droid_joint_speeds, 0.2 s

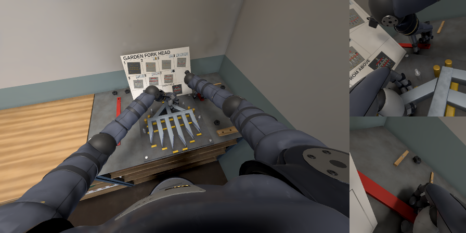R joints 57 20 -60 43 21 -90 110, 649 -347 846, 0 -1 -100, 3 -100 1, 22, tips 16 21 106, 17 72 107, 6 44 74, -10 40 66, -22 39 60. L joints 49 -1 -56 60 50 -54 6, 581 -135 886, -18 -20 -96, -74 67 0, 19, tips 16 -30 124, 24 -64 126, 7 -65 125, -10 -43 56, -22 -42 51. Torso joints 778. Base. Head -14 56. Camera 118 -18 1478, 54 -14 -83, -25 -97 0

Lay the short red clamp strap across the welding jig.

[0.00, 0.00, 0.00, -0.01, 0.00, 0.01, 0.00, 0.77, 0.005, 0.003, 0.000, 0.000, 0.000, 0.000, 0.000, 0.000, 0.000, 0.000, 0.000, 0.000, 0.000, 0.000, 0.000, -0.01, -0.01, 0.00, -0.02, -0.01, 0.01, -0.01, 0.95, 0.000, 0.000, 0.000, 0.000, 0.000, 0.000, 0.000, 0.000, 0.000, 0.000, 0.000, 0.000, 0.000, 0.000, 0.000, 0.000, 0.000, 0.000, 0.00, 0.00, 0.00]
